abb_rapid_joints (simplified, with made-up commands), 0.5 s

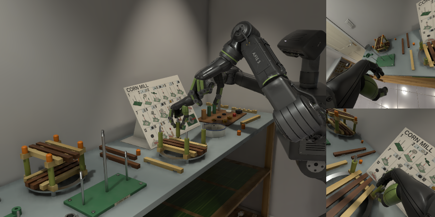R joints 104 37 -94 109 63 -77 87, 526 -90 100, 7 14 -99, 99 -13 5, 12, tips 15 33 124, 23 60 124, 6 60 125, -10 43 56, -22 42 51. L joints 126 62 -72 111 93 -109 53, 386 289 307, -1 1 -100, -100 -10 1, 33, tips 15 -23 125, 24 -71 125, 6 -71 125, -10 -40 66, -22 -39 59. Torso joints 261. Base. Camera 361 1259 545, 16 -95 -26, -99 -16 -2
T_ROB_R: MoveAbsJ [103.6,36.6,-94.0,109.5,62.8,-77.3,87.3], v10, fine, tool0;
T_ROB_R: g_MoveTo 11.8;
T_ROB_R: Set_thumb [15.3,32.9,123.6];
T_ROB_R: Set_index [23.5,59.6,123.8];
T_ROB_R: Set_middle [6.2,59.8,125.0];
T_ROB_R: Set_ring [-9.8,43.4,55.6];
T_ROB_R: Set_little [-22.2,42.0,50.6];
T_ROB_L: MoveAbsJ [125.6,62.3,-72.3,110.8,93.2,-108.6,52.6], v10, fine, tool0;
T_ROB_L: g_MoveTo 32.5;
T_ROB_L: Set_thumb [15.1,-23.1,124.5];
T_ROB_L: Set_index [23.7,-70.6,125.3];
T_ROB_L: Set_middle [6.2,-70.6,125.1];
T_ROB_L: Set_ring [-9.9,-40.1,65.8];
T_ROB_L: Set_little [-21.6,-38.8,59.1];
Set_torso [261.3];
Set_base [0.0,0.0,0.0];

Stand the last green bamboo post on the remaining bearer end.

T_ROB_R: MoveAbsJ [102.6,36.7,-94.1,109.8,61.8,-77.1,87.7], v20, fine, tool0;
T_ROB_R: g_MoveTo 0.3;
T_ROB_R: Set_thumb [14.1,39.3,121.7];
T_ROB_R: Set_index [23.4,59.0,123.6];
T_ROB_R: Set_middle [5.9,53.4,122.2];
T_ROB_R: Set_ring [-9.9,43.7,55.5];
T_ROB_R: Set_little [-21.8,42.0,50.5];
T_ROB_L: MoveAbsJ [125.7,62.3,-72.3,110.8,93.3,-108.7,52.6], v10, fine, tool0;
T_ROB_L: g_MoveTo 33.0;
T_ROB_L: Set_thumb [15.1,-22.3,125.0];
T_ROB_L: Set_index [23.7,-70.7,125.3];
T_ROB_L: Set_middle [6.1,-71.2,124.9];
T_ROB_L: Set_ring [-9.9,-40.1,65.9];
T_ROB_L: Set_little [-21.4,-38.8,59.2];
Set_base [0.1,0.0,0.0];
